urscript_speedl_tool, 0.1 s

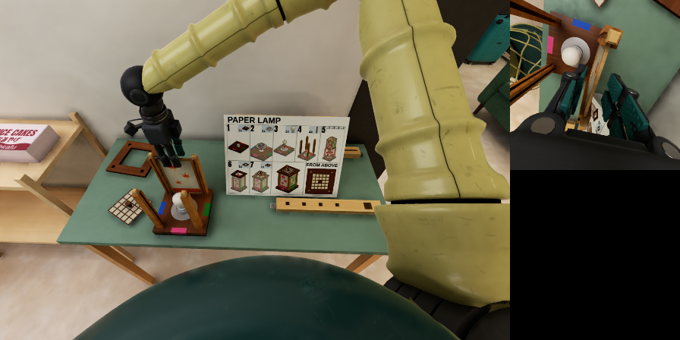R -247 510 455, 1 100 0, 3 0 100, 34. Base. Head -15 52. Camera 745, 0 78 62, 100 0 0

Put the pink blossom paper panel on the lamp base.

speedl(in_tool([-0.075, 0.039, -0.183, 0.00, 0.00, 0.00]), a=5)
rq_move(178)
set_base([0.000, 0.000, 0.00])
set_head([0.00, 0.00])
